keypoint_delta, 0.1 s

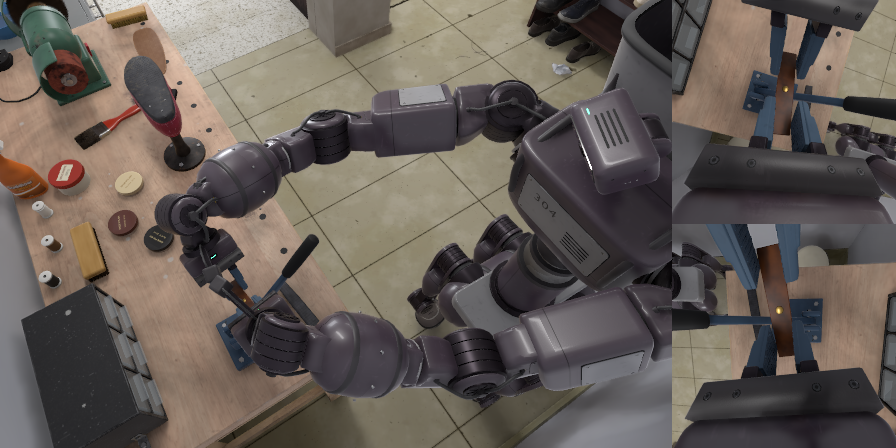R -218 772 298, 37 81 -45, -76 0 -65, 22. L -171 750 241, -42 75 51, 77 -1 64, 22. Camera 1876, -2 87 49, 100 3 0

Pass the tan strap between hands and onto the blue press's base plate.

R500500500517500515483500486 L500500500483500486516500513
